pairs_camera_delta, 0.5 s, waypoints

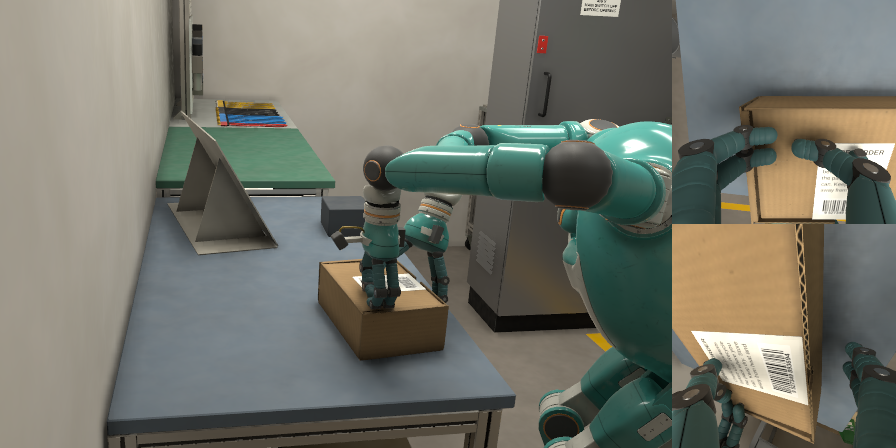R 126 126 1253, -35 93 -6, 88 36 32, 126, tips 0 -77 145, 12 74 147, -12 74 147. L 65 134 1160, -6 95 30, -27 -31 91, 13, tips 0 16 129, 12 -15 130, -12 -14 130. Base. Camera 566, 5 -95 -31

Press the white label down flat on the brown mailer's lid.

R: position x=-13 y=+4 z=-2 rotation rx=+0.4 ry=+0.3 rz=-0.9 thumb thumb_x=+0 thumb_y=+6 thumb_z=+2 index index_x=+0 index_y=-1 index_z=+0 middle middle_x=+0 middle_y=+0 middle_z=+0 | L: position x=+1 y=+7 z=+2 rotation rx=+0.1 ry=+0.2 rz=-0.7 grip=+4 thumb thumb_x=+0 thumb_y=+2 thumb_z=+1 index index_x=+0 index_y=-4 index_z=+4 middle middle_x=+0 middle_y=-1 middle_z=+0 | base forward=+0 left=+0 turn_left=+0.0
